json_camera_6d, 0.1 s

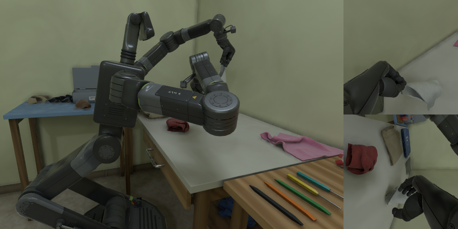R 159 -89 936, 57 65 50, -47 -25 85, 47, tips 15 16 125, 21 78 126, 4 78 126, -12 78 122, -28 81 109. L 301 -281 1092, -15 93 33, -87 4 -49, 0, tips 14 -45 123, 21 -49 125, 4 -48 125, -13 -47 122, -28 -49 110. Base. Camera 1139, 4 -96 -26
{"right": {"position": [0.159, -0.089, 0.936], "rotation": [-0.678, 0.716, -0.167, -0.470, -0.247, 0.847], "gripper": 0.047, "thumb": [0.015, 0.016, 0.125], "index": [0.021, 0.078, 0.126], "middle": [0.004, 0.078, 0.126], "ring": [-0.012, 0.078, 0.122], "little": [-0.028, 0.081, 0.109]}, "left": {"position": [0.301, -0.281, 1.092], "rotation": [0.473, 0.364, -0.803, -0.868, 0.035, -0.495], "gripper": 0.000, "thumb": [0.014, -0.045, 0.123], "index": [0.021, -0.049, 0.125], "middle": [0.004, -0.048, 0.125], "ring": [-0.013, -0.047, 0.122], "little": [-0.028, -0.049, 0.110]}, "base": [0.000, 0.000, 0.000]}

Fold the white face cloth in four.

{"right": {"position": [0.158, -0.090, 0.933], "rotation": [-0.656, 0.743, -0.133, -0.458, -0.252, 0.852], "gripper": 0.047, "thumb": [0.015, 0.015, 0.124], "index": [0.021, 0.078, 0.126], "middle": [0.004, 0.078, 0.126], "ring": [-0.012, 0.078, 0.121], "little": [-0.028, 0.081, 0.109]}, "left": {"position": [0.312, -0.294, 1.071], "rotation": [0.470, 0.374, -0.800, -0.869, 0.036, -0.494], "gripper": 0.000, "thumb": [0.019, -0.073, 0.108], "index": [0.019, -0.031, 0.117], "middle": [0.005, -0.040, 0.120], "ring": [-0.013, -0.047, 0.122], "little": [-0.027, -0.049, 0.110]}, "base": [0.000, 0.000, 0.000]}
